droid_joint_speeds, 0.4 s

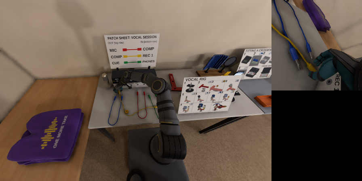R joints 8 70 49 66 -11 46 -87, 542 266 24, 13 2 -99, -20 98 -1, 28, tips 12 19 104, 18 60 105, 4 59 105. Torso joints 575. Base. Head -5 52. Camera 15 153 700, 61 -5 -79, -9 -100 0

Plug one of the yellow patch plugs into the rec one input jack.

[-0.01, 0.06, -0.01, -0.02, -0.01, -0.03, -0.03, 0.66, 0.000, 0.000, 0.000, 0.000, 0.000, 0.000, 0.000, 0.000, 0.000, 0.000, 0.000, 0.000, 0.000, 0.00, 0.00]
